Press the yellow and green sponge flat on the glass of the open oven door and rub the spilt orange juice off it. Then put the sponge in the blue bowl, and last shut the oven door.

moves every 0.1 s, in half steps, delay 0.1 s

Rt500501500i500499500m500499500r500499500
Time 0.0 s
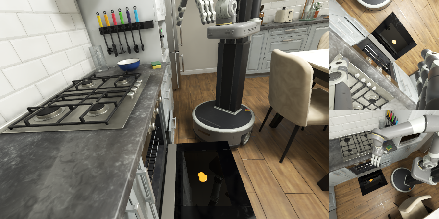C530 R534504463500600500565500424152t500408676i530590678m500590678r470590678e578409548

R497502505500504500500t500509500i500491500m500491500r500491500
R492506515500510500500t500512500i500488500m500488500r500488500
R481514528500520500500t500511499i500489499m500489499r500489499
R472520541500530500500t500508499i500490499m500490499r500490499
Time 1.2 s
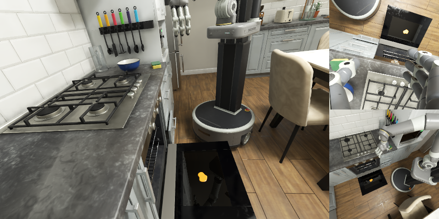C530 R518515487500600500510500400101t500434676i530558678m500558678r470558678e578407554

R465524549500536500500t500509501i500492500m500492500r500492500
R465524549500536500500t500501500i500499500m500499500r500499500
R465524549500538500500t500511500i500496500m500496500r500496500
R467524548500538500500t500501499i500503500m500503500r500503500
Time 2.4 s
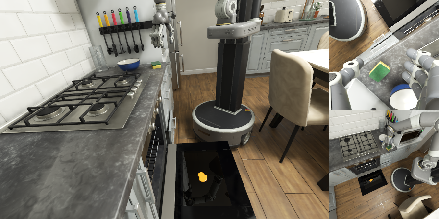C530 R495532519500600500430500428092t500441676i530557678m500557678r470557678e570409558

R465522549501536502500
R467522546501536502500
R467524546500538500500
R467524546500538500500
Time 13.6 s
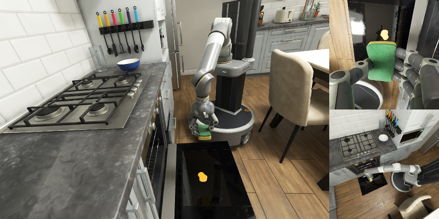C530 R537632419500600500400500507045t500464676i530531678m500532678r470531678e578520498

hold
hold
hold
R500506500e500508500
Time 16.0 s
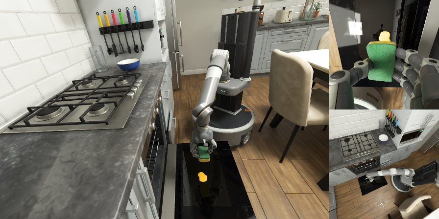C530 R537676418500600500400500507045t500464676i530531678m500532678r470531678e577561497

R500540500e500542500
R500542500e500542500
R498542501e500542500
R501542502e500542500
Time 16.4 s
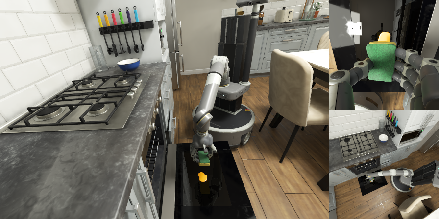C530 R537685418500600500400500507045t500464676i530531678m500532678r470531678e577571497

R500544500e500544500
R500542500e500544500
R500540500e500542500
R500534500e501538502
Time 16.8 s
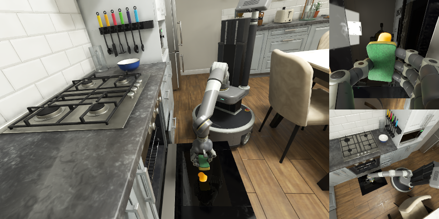C530 R537695419500600500400500507045t500464676i530531678m500532678r470531678e577580497

R500526500e501534502
R500518500e501522502
R500508500
hold
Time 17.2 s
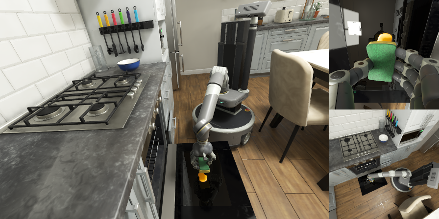C530 R537700418500600500400500507045t500464676i530531678m500532678r470531678e578587498

hold
hold
hold
R498518492
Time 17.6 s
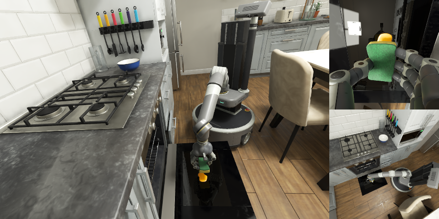C530 R537700418500600500400500507045t500464676i530531678m500532678r470531678e578587497

R493536483501500498500
R491558475501500496500
R490568472499502496500
R493564481
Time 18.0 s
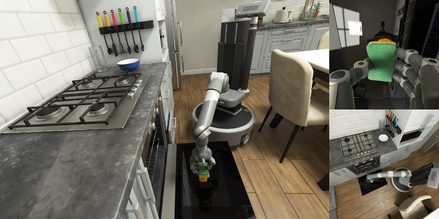C530 R536709414502600500400502507045t500464676i530531678m500532678r470531678e575596494

R496548493498500499500
R499530498
R500520500
R500512500500500500500
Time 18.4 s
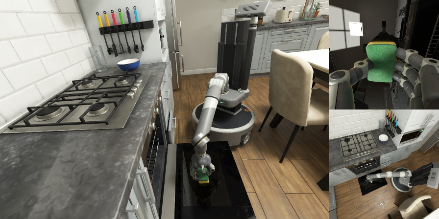C530 R535718413503600500400503507045t500464676i530531678m500532678r470531678e573606492

hold
Rt500504500
hold
hold
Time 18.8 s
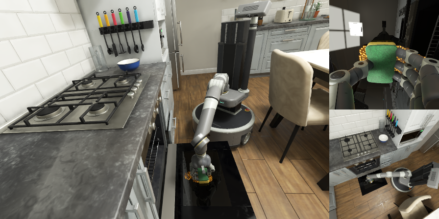C530 R535719412503600500400503507045t500464676i530531678m500532678r470531678e573607492

R492506502
R480506503499500502500
R460506505495500503500
R441506505493500504500t500505499
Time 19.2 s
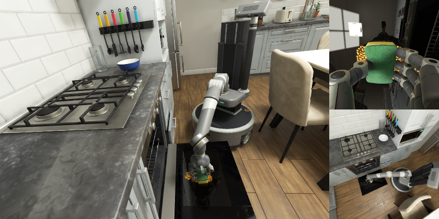C530 R532719412502600499400502507046t500463677i530531678m500532678r470531678e572607492

R434506507493500504500
R434504507493500506500
R432506508493500506500
R432506508493500506500
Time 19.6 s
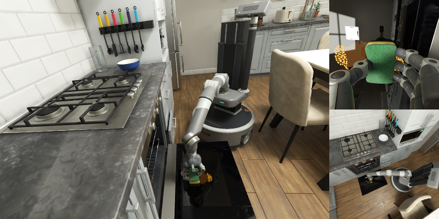C530 R518719414499600494400500507046t500463677i530531678m500532678r470531678e566608494

R435504503493500504500
R440504493493500504500
R464504472
R492502456r500499500
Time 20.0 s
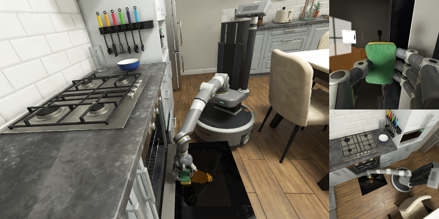C530 R505720413497599489400498507046t500463677i530531678m500532678r470531678e559613496

R529502463
R554502479502500499500
R566500491503500497500i500498500
R567504495503500497500
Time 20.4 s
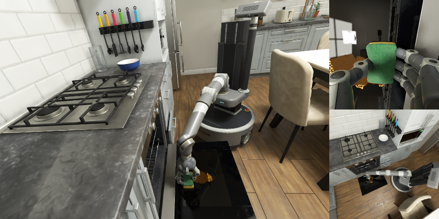C530 R512719406497599490400498507046t500463676i530532678m500533678r470532678e562620494

R567502495503500497500
R569504496505500497500
R567504496
R567504496503500497500
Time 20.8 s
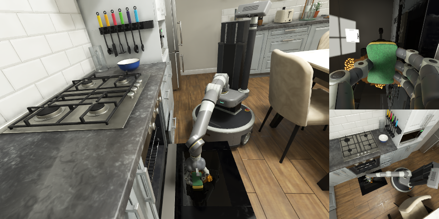C530 R526719405499600492400500507046t500464676i530532679m500533678r470532678e569614492

R569502496505500497500
R569504496505500497500
R568504498505500497500
R566504505505500497500
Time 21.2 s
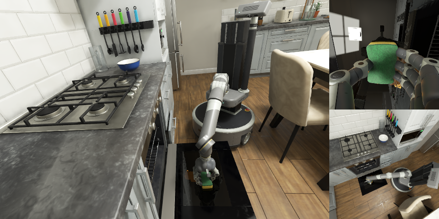C530 R540719404501600495400501507046t500464676i530532679m500533678r470532678e576609490

R548504526505500497500
R528504550505500497500
R513506563
R503506565504500499500
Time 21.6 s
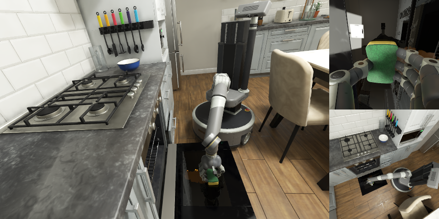C530 R549719411502600498400502507046t500464676i530532679m500533678r470532678e581602490

R477506552
R452506531
R438508517
R435508511500500500500
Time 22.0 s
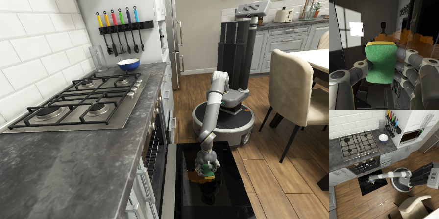C530 R543719419503600499400503507046t500463676i530532679m500532678r470532678e578594494

R432506510499500502500
R431506506497500503500
R433508505
R432506508499500502500
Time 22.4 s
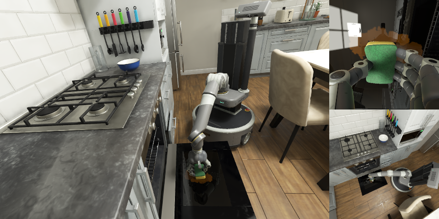C530 R529720421502600497400502507045t500463676i530532678m500532678r470532678e571598495

R432506508499500502500
R431506506497500503500
R434506507
R436506507499500502500
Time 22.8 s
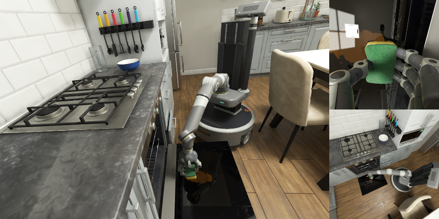C530 R514720422501600495400501507045t500463676i530532678m500532678r470532678e564603497

R448506506499500502500
R462506506
R476502504499500502500
hold
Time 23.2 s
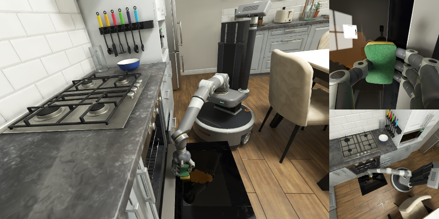C530 R505720423500600495400500507045t500463676i530531678m500532678r470531678e558609498

R498504501
hold
R500498500
R500486500502500499500
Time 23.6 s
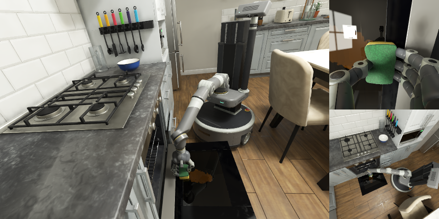C530 R505720423500600494400500507045t500463676i530531678m500532678r470531678e558609498

R499470502504500501500
R499440504504500501500
R503412505506500500500
R508400508
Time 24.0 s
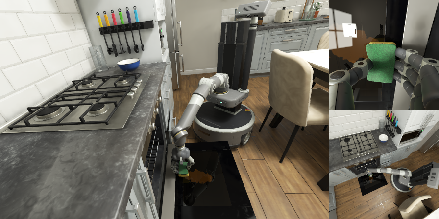C530 R504710423499600497400500507046t500463676i530531679m500532678r470532678e559605499

R514400513500500500500
R515400519
R516400523498500499500
R516402523496500499500
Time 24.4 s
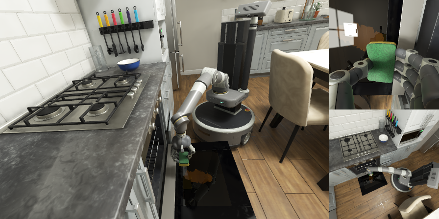C530 R507689427499600497400499507046t500463676i530531679m500532678r470532678e563590503

R516400523496500499500
R516402523496500499500
R516402523496500499500
R516402523496500499500
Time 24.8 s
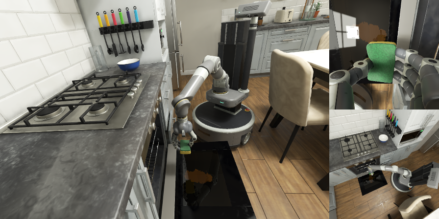C530 R511667431499600492400499507046t500463676i530531679m500532678r470532678e569573512

R516402523
R516402523498500501500
R516402523496500499500
R516402523496500499500
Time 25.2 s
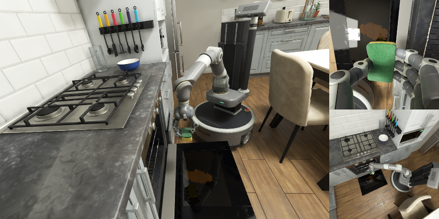C530 R515645436498599488400499508046t500463676i530531679m500532678r470532678e574561520

R516402523496500499500
R518402520496498499500
R516402523496500499500
R516404523496500501500
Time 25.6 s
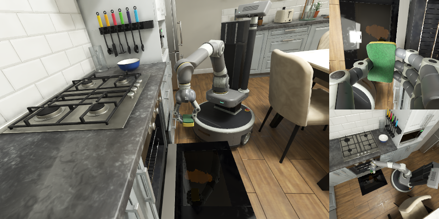C530 R518623441498599484400500507046t500463676i530531679m500532678r470532678e579552530

R516408521496500501500
R512426515498500499500
R509452510
R503478505
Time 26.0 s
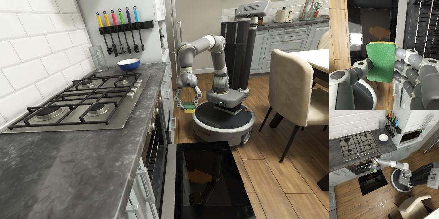C530 R522605445498598481400500508046t500463676i530531679m500532678r470532678e582547536

R501492502500500500500
hold
hold
hold
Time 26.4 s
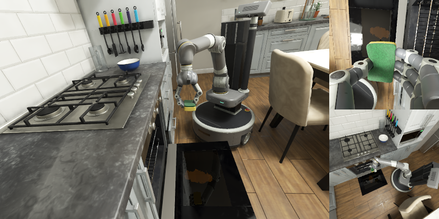C530 R522603446498598481400500508046t500463676i530531679m500532678r470532678e583547537

R500496500
R500488500e500488500
R500478500e501474502
R500468500e501466502
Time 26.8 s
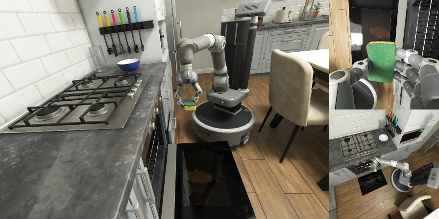C530 R522602446498598481400500508046t500463676i530531679m500532678r470532678e583546537

R500462500e500462500
R500454500e500460500
R500448500e500458500
R500448500e500458500
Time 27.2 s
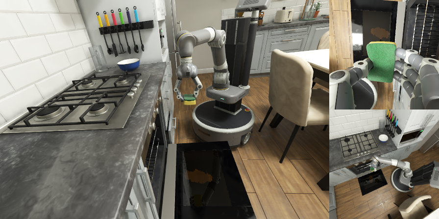C530 R522592446498598481400500508046t500463676i530531679m500532678r470532678e582538537

R500454500e500458500
R500460500e500458500
R500460500e501458502
R500458500e501458502
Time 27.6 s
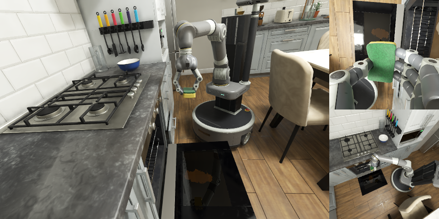C530 R522582445498598481400500508046t500463676i530531679m500532678r470532678e582528536

R500456500e500458500
R500460500e500458500
R500460500e501458502
R500456500e501458502
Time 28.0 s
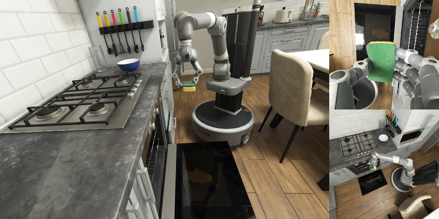C530 R522573445498598481400500508046t500463676i530531679m500532678r470532678e582519536

R501458502e502458501
R499460502e502460499
R500462500e500460500
R500460500e500458500
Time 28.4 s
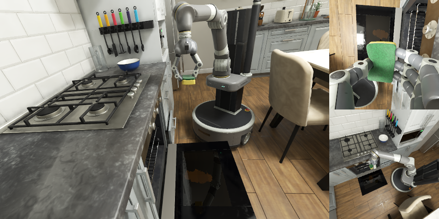C530 R522564446498598481400500508046t500463676i530531679m500532678r470532678e583510537

R500458500e500458500
R500458500e500458500
R500458500e500458500
R500458500e500458500
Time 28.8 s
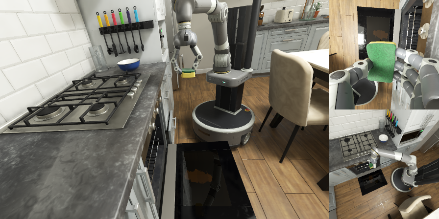C530 R522555446498598481400500508046t500463676i530531679m500532678r470532678e582501537

R500458500e500458500
R500458500e500458500
R500460500e501458502
R500468500e501458502
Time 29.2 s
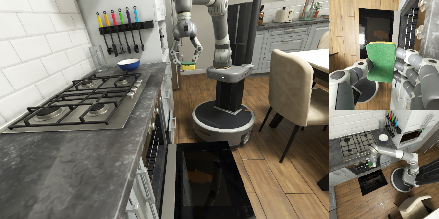C530 R522545446498598481400500508046t500463676i530531679m500532678r470532678e582491536

R500478500e502466501
R500486500e502480501
Re501494502
hold
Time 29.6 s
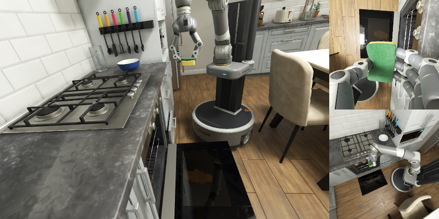C530 R522541445498598481400500508046t500463676i530531679m500532678r470532678e583484537

hold
hold
R494496516
R485494537501498502500
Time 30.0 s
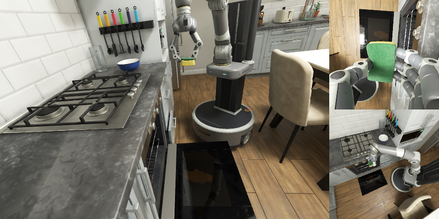C530 R522541446498598481400500507046t500463676i530531679m500532678r470532678e583484537

R474490565501498504500
R467486585501498504500
R465484594503498503500
R462484597503498503500
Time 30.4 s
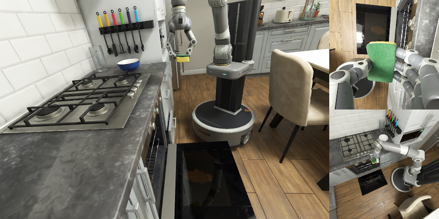C530 R516539461496598481400497506046t500463676i530531679m500532678r470532678e585480545

R461488595503498503500
R459488594503498503500
R452488590505498505500
R445490587505498505500
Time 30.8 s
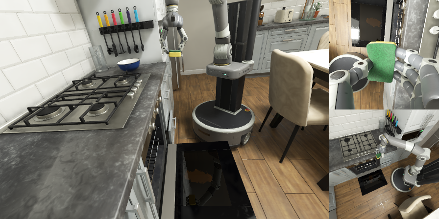C530 R507536482493598483400494504046t500463676i530531679m500532678r470532678e587476556

R439494583505496505500
R432494578504496507500
R426496572504496507500
R425498568504498507500
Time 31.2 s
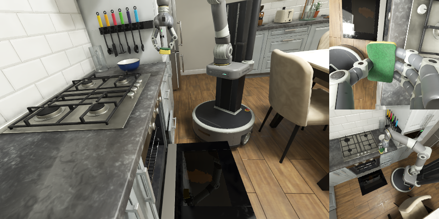C530 R493535500489598485401489501046t500463676i530531679m500532678r470532678e586475560

R420502565504498507500
R417502562504496507500
R414502556506496509500
R411504553505496509500
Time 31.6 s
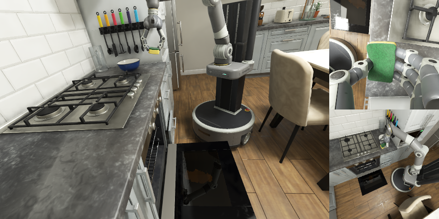C530 R475535515485598488401485498046t500463676i530531679m500532678r470532678e578478559

R412504550505496509500
R410504551505498509500
R409504547505498509500
R409506547503496510500
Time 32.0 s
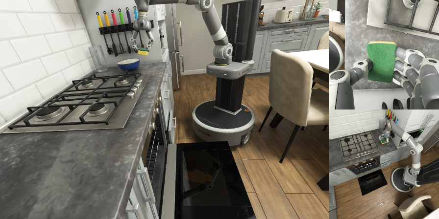C530 R455536526480598491402479495046t500463676i530531679m500532678r470532678e565483556

R410506549503496510500
R415504547504496507500
R435504536504498507500
R456504522
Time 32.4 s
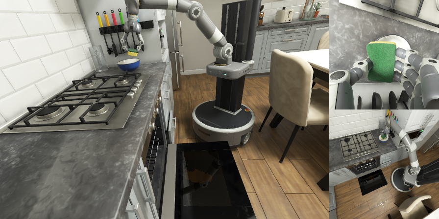C530 R436537537475597494404475491046t500463676i530532679m500532678r470532678e549494557

R480496510
hold
hold
R502498499501498502500
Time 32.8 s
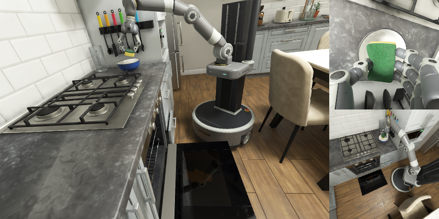C530 R432537539474596494404473491046t500463676i530532679m500532678r470532678e544498558

hold
hold
R494512500
R484530500499500498500
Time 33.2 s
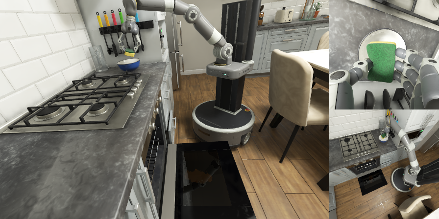C530 R432537539473596494404472490046t500463676i530532679m500532678r470532678e544497558

R473552499500502494500
R467566499502500491500
R473566499502500493500
R484556500501500496500
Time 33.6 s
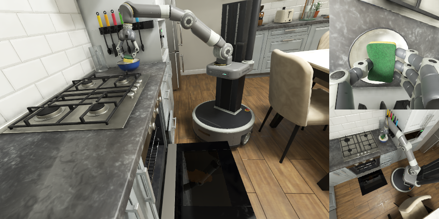C530 R426549539478597495403477490046t500463676i530532679m500532678r470532678e537505557

R496544499501500496500
R498540501
R500530500499500498500
R502516499
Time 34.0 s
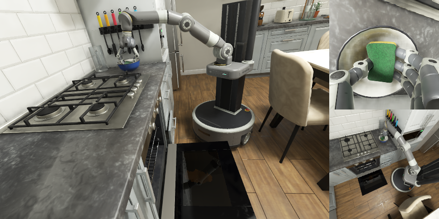C530 R424559539481598496402480490046t500463676i530532679m500532678r470532678e534508557

hold
hold
hold
R500500500t500503500i500500499m500499500r500499500
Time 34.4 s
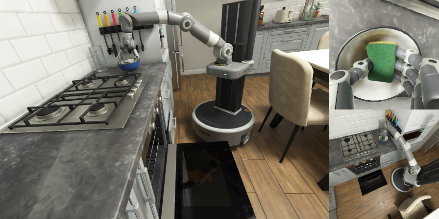C530 R425561539481598495402480490046t500463676i530532679m500532678r470532678e534508556

Rt500498500i500505500m500504500r500504500
Rt500493500i500510500m500510500r500510500
Rt500492499i500511500m500511500r500511500
Rt500493499i500509500m500509500r500509500
